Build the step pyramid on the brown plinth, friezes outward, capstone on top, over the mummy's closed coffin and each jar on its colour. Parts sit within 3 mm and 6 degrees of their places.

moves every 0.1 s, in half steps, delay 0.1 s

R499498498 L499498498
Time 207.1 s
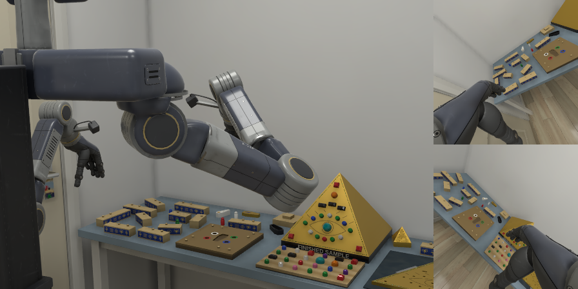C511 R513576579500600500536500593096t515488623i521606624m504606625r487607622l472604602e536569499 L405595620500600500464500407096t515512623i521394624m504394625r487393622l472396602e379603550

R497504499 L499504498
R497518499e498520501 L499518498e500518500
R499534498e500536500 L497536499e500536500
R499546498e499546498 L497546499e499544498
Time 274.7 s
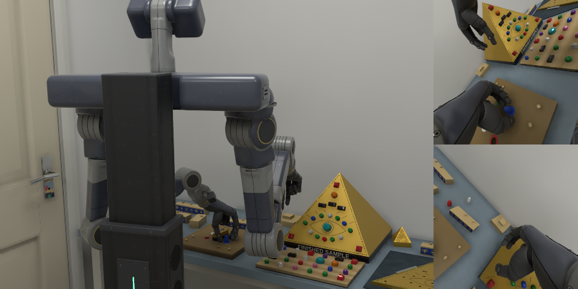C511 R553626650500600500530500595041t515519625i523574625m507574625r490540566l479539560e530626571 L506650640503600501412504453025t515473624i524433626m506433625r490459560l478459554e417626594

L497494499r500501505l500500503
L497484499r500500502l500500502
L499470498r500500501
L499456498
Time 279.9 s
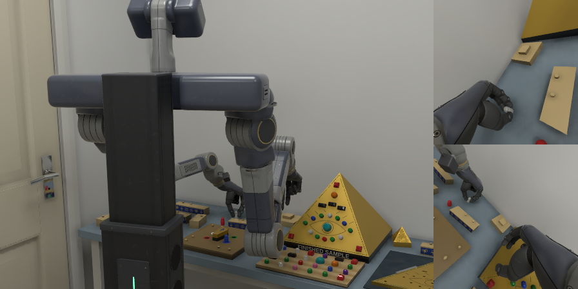C511 R553626650500600500530500595041t515519625i523574625m507574625r490540566l479539559e530626570 L516653710500600500412500453006t514464624i524445626m506443625r490460560l479460554e441609641

Lm500505498l500499498
hold
Li498506498r499499499l500499499
L499496498l500499499
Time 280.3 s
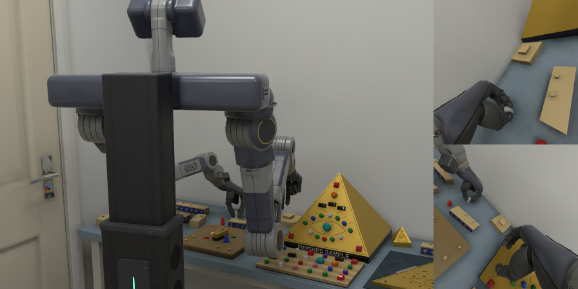C511 R553626650500600500530500595041t515519625i523574625m507574625r490540566l479539560e530626570 L516653710500600500412500453005t514464624i524445626m506443625r490459557l479460552e441609641

L499488498t502489497r500499499
L499476498i498507498r500499499
L497456497r500499499e496490512
L496442495
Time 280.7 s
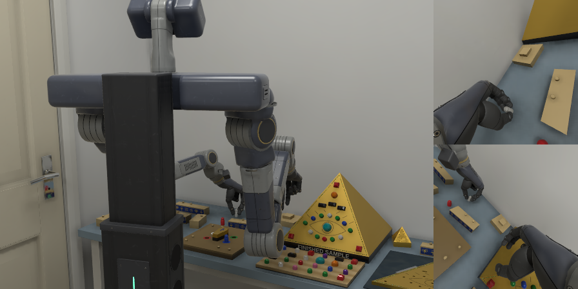C511 R553626650500600500530500595041t515519625i523574625m507574625r490540566l479539560e530626570 L516649709500600500412500453005t514464624i524445626m506443625r490458556l478459551e441609642

L492452484500496500500
L486472467500490500500
L475488439500482500500
L465498410500474500500
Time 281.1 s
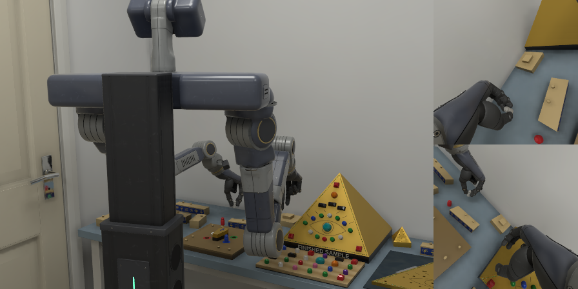C511 R553626650500600500530500595041t515519625i523574625m507574625r490540566l479539560e530626570 L514641704500600501415501448005t514464624i524445626m506443625r490457556l478459551e439610641

L456500390500468500500
L452500377498464501500
L451500375498462501500
L454500383499464503500
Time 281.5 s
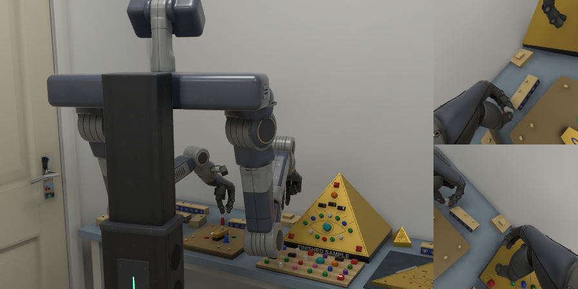C511 R553626650500600500530500595041t515519625i523574625m507574625r490540566l479539560e530626570 L505641680501600500430501428005t514464624i524445626m506443625r490457556l478459551e431622622

L463500403499472503500
L471502428500478500500
L481510456500486500500
L492518477
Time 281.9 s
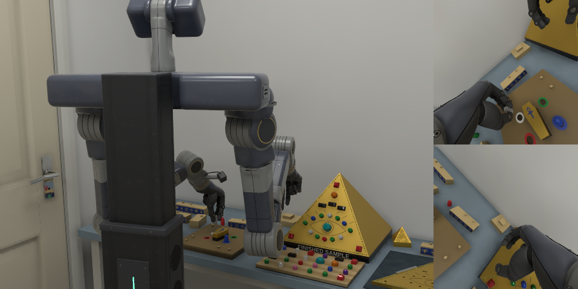C511 R553626650500600500530500595041t515519625i523574625m507574625r490540566l479539560e530626570 L497641661501600501446501416005t514464624i524445626m506443625r490457556l478459551e423626605

L497524492
L499528496499500503500
L499520498
L499510498500500500500
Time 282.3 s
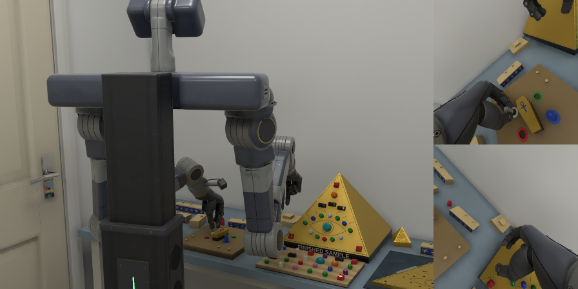C511 R553626650500600500530500595041t515519625i523574625m507574625r490540566l479539560e530626570 L497646660499600500447500415005t514464624i524445626m506443625r490457556l478459551e421626601

L497504499
L497502499
hold
hold
hold
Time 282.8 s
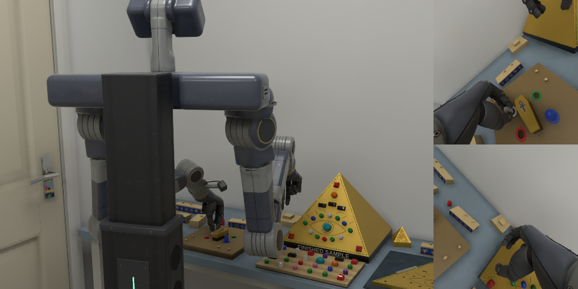C511 R553626650500600500530500595041t515519625i523574625m507574625r490540566l479539560e530626570 L497647660500600500447500415005t514464624i524445626m506443625r490457556l478459551e421626600

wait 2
L497502499499500492500
L497504499499500485500
L497506499501500489500t501489497i499508497r500499500
L497508499
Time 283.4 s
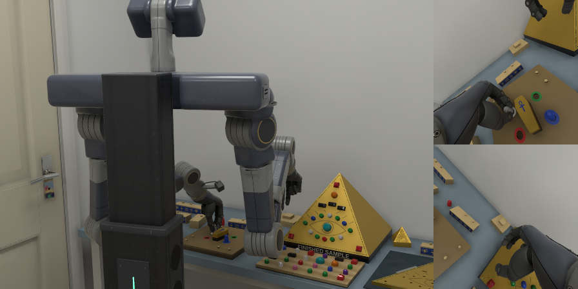C511 R553626650500600500530500595041t515519625i523574625m507574625r490540566l479539560e530626570 L497648660506600500447503415005t514464624i524445626m506443625r490457556l478459551e419626598

L499510498
L499508498
hold
hold
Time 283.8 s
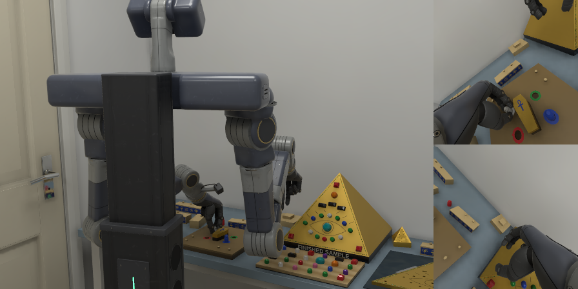C511 R553626650500600500530500595041t515519625i523574625m507574625r490540566l479539560e530626570 L497650660507600500447504415005t514464624i525446626m506443625r490457556l478459551e418626596

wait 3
Lt501494498i499503499m500502499
Lt500501500i500501500m500501500
Lt500502500i500498500m500499500
Lt500503500i500497500m500497500
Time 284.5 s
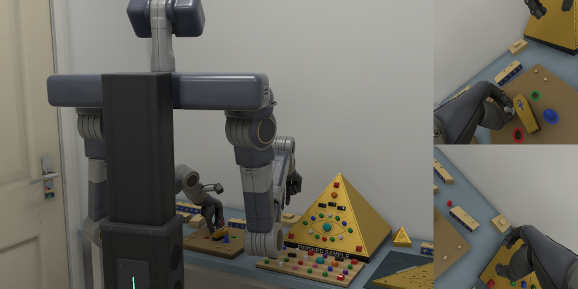C511 R553626650500600500530500595041t515519625i523574625m507574625r490540566l479539560e530626570 L497650660507600500447504415007t514466625i525445626m506443625r490457556l478459551e418626596

Lt500503500i500496500m500496500
Lt501507500i500490500m500492500r500501502l500501501
Li499490500m500493500r500500504l501503503
Lm500495500r500501504l501502505
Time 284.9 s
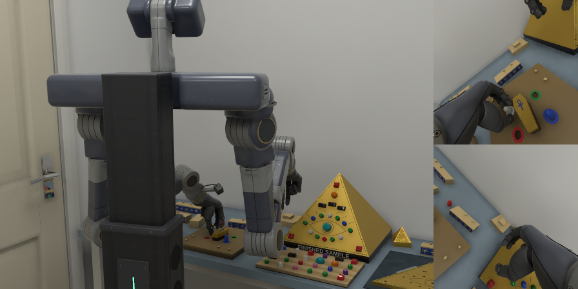C511 R553626650500600500530500595041t515519625i523574625m507574625r490540566l479539560e530626570 L497650660506600500447503415019t514471625i525437626m506436625r490457557l478459552e418626596

hold
Lr500503504l500500502
Lr500502504l500500502
Lr500502503
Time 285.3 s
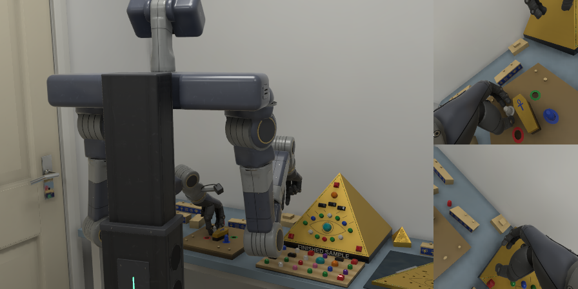C511 R553626650500600500530500595041t515519625i523574625m507574625r490540566l479539560e530626570 L497650660506600500447503415026t514474625i524433626m506433625r490460562l479461556e418626596

L497492499r500500502l500500502
L497482499r500500502
L500468500l500500502
L500452500
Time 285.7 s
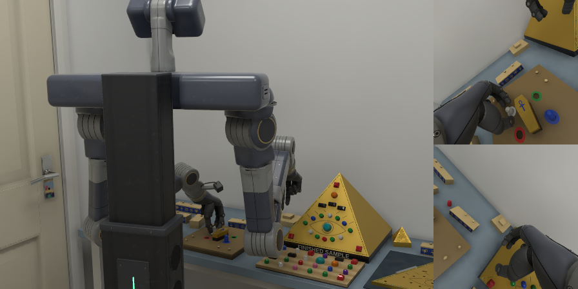C511 R553626650500600500530500595041t515519625i523574625m507574625r490540566l479539560e530626570 L497647660506600500447503415026t514474625i524432626m506433625r490460566l478461558e419626596

L501454510
L505472528
L511488556499500504500
L518496583500500506500
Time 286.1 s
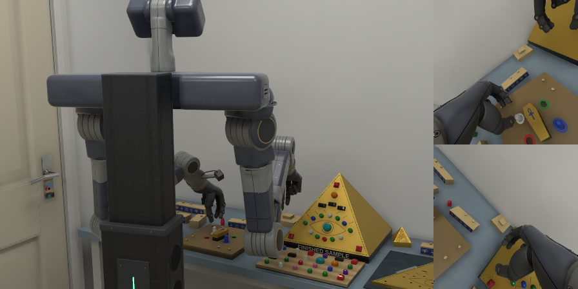C511 R553626650500600500530500595041t515519625i523574625m507574625r490540566l479539560e530626570 L498640664506600500447503415026t514474625i524432626m506433625r490460566l478461559e422626602

L522500600500500506500
L521504605501500504500
L518512589501500504500
L511520564
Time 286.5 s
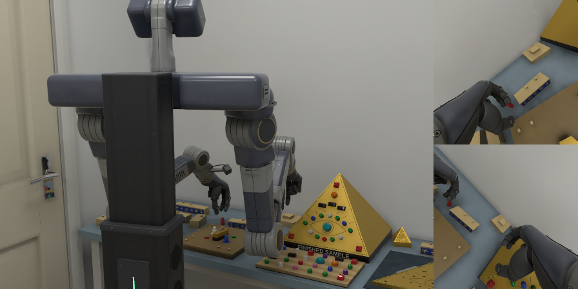C511 R553626650500600500530500595041t515519625i523574625m507574625r490540566l479539560e530626570 L502641686501600500447501415026t514474625i524432626m506433625r490460566l478461559e431623619

L506522536501500502500
L503516514
L501508502
hold
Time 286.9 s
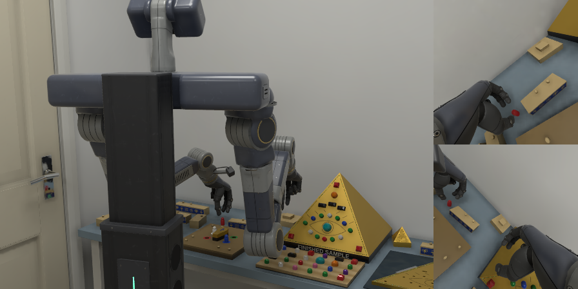C511 R553626650500600500530500595041t515519625i523574625m507574625r490540566l479539560e530626570 L504645693500600499447499415026t514474625i524432626m506433625r490460566l478461559e433620624

hold
hold
L497510497
L499524496502500499500
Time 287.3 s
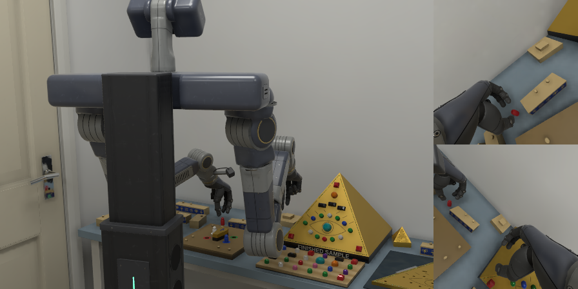C511 R553626650500600500530500595041t515519625i523574625m507574625r490540566l479539560e530626570 L504645693500600500447500415026t514474625i524432626m506433625r490460566l478461559e433620624

L499532498
L499532498
L497524499
L497512499
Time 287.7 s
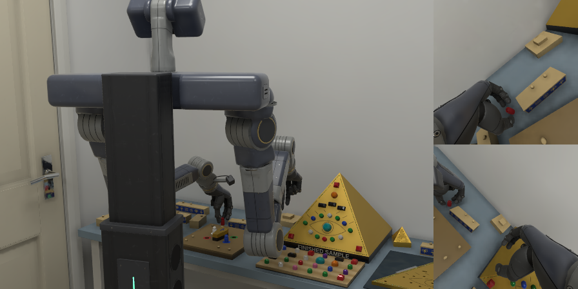C511 R553626650500600500530500595041t515519625i523574625m507574625r490540566l479539560e530626570 L504652693500600500447500415026t514474625i524432626m506433625r490460566l478461559e432621622

L499502498
hold
hold
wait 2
Lt501494500i500507500m500505500
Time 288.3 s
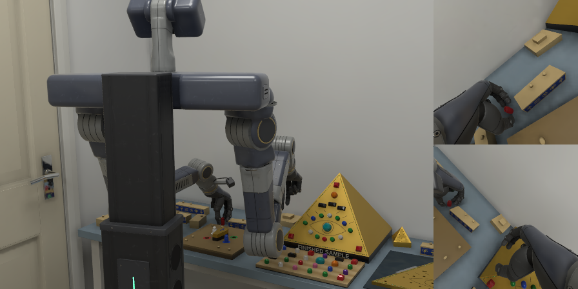C511 R553626650500600500530500595041t515519625i523574625m507574625r490540566l479539560e530626570 L504653693500600500447500415026t514474625i524432626m506433625r490460566l478461559e432622621

hold
Lt500495500i500507500m500505500
Lt500495500i500507500m500505500
Lt500495500i500507500m500505500
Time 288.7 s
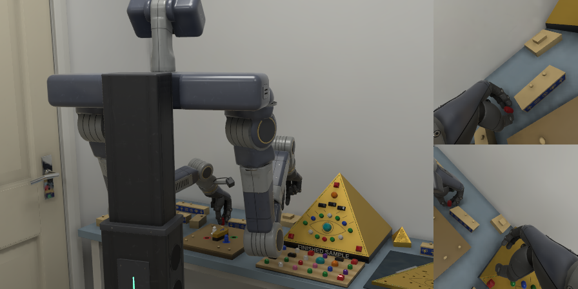C511 R553626650500600500530500595041t515519625i523574625m507574625r490540566l479539560e530626570 L504653693500600500447500415014t515468625i524440626m506438625r490460566l478461559e432622621

Lt500495500i500507499m500505500
Lt500500499i500504499m500505500
Lt500495498i499503499m500501499
Lt501490497i498504499m500502498r500499498l501499498
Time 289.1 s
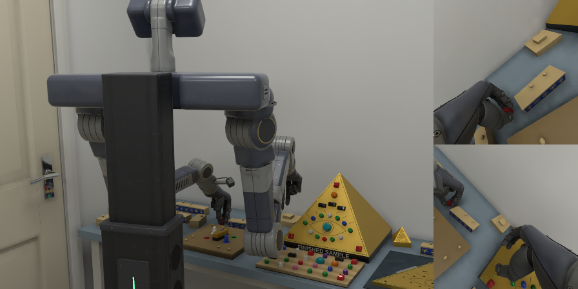C511 R553626650500600500530500595041t515519625i523574625m507574625r490540566l479539560e530626570 L504653693500600500447500415007t515467625i525446626m506443626r490460566l478461559e432622621

Lt501487496i498505498m500503497r500500497
Lt502489497r500500497l501499497
Li499506498m500505498r500500497
Lr500500497l500500498
